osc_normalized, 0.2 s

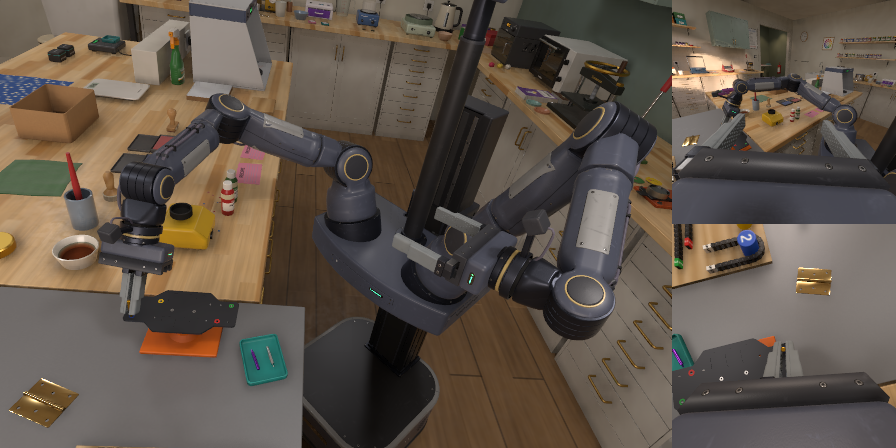R 685 -122 87, 39 31 -87, 62 -78 0, 5. L 358 215 341, 7 -100 -7, -100 -6 -3, 110. Camera 848 453 702, -62 -52 -59, -71 69 14

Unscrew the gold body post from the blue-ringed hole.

[0.003, -0.005, 0.000, 0.001, 0.009, 0.562, 1.00, 0.000, 0.000, 0.000, 0.000, 0.000, 0.000, -1.00]
